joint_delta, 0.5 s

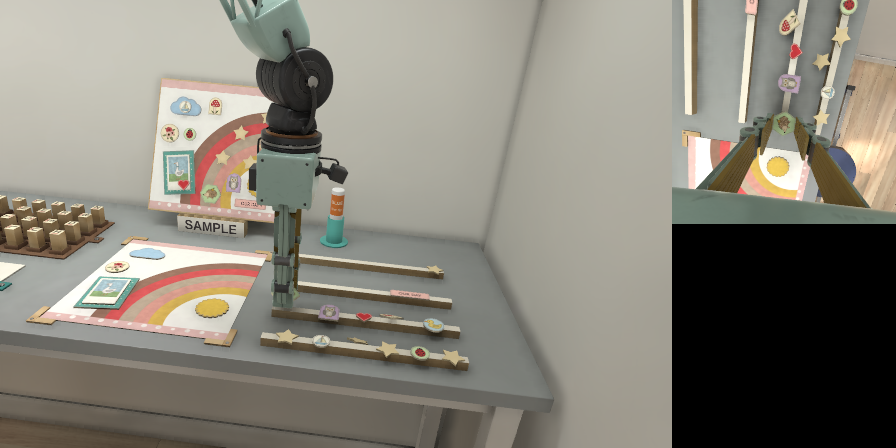R joints 54 40 109 0 31 36, 461 -592 63, 0 0 -100, -100 0 0, 42. Torso joints 121. Camera -198 -687 464, 92 3 -39, 6 -99 8

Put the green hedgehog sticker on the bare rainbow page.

R457447614505441544494
